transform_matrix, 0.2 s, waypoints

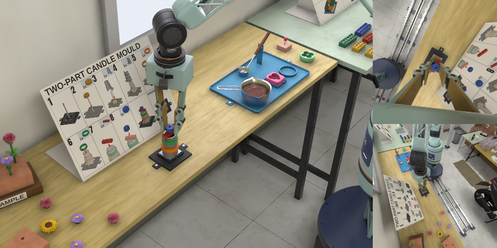R 821 235 137, 0 -1 -100, 96 -27 1, 32. Camera 658 1598 1253, 6 -77 -63, -100 -9 0
matrix: 0.275 0.962 0.005 0.821 0.962 -0.275 -0.006 0.235 -0.004 0.006 -1.000 0.137; gripper: 0.032

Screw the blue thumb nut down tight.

matrix: 0.279 0.960 -0.002 0.818 0.960 -0.279 -0.006 0.220 -0.006 0.000 -1.000 0.137
